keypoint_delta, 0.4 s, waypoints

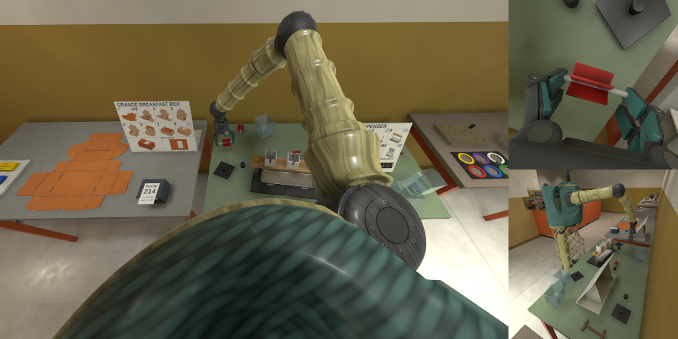R -181 787 718, 0 100 0, -98 0 -20, 85. Base. Head -34 57. Camera 1640, 0 84 54, 100 0 0

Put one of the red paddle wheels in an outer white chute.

R570431445482500536524501461 B500500500 E501500
